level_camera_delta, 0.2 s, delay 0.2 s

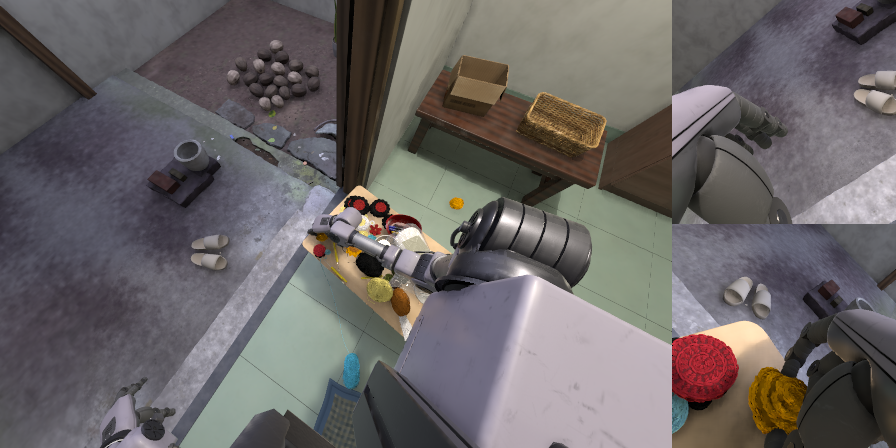R -59 923 308, 0 100 0, -97 0 24, 23, tips 15 20 108, 23 72 110, 5 44 71, -11 41 63, -27 38 57. L -480 720 -216, 0 100 0, 85 0 -52, 96, tips 15 12 123, 26 -105 124, 5 -106 125, -16 -106 122, -40 -102 103. Camera 936, 0 93 36, 100 0 0

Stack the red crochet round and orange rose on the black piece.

R501482501500500500497t500502500i500498499m500500499r500500499l500500500 L500500500
